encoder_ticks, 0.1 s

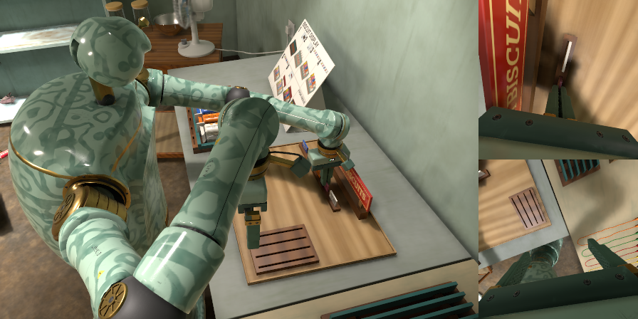R joints 141 57 -98 122 -102 125 -158, 370 -244 314, 0 0 -100, 0 -100 0, 110. L joints 82 7 -66 52 98 -114 -6, 632 92 46, 4 1 -100, -99 -12 -4, 3. Torso joints 274. Base. Camera 335 -679 838, 4 75 -66, 100 -8 -3
3649,2702,929,3433,890,3474,246,110,2977,2129,1299,2634,3159,755,1976,3,274,0,0,2048

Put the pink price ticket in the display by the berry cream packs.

3649,2702,929,3434,890,3475,246,110,2990,2133,1303,2649,3181,728,1999,0,274,0,0,2048
